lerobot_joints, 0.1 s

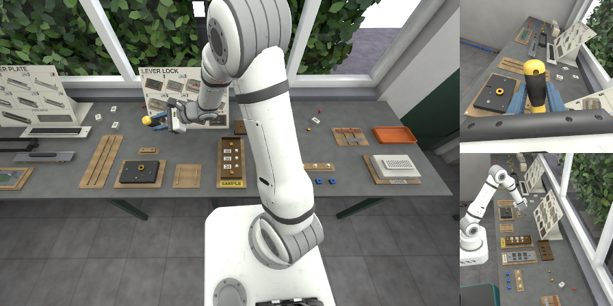R joints -26 30 122 -72 -57 5, 476 400 232, 8 93 -36, 93 6 37, 33. Torso joints 545. Base. Camera -6 146 742, 54 -4 -84, -7 -100 0
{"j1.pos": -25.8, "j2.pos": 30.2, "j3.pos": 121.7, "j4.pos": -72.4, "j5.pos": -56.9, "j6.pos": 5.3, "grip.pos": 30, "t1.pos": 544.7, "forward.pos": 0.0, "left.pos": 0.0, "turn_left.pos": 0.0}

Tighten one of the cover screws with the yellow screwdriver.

{"j1.pos": -28.8, "j2.pos": 34.3, "j3.pos": 117.4, "j4.pos": -80.8, "j5.pos": -67.4, "j6.pos": 14.2, "grip.pos": 0, "t1.pos": 544.7, "forward.pos": 0.0, "left.pos": 0.0, "turn_left.pos": 0.0}
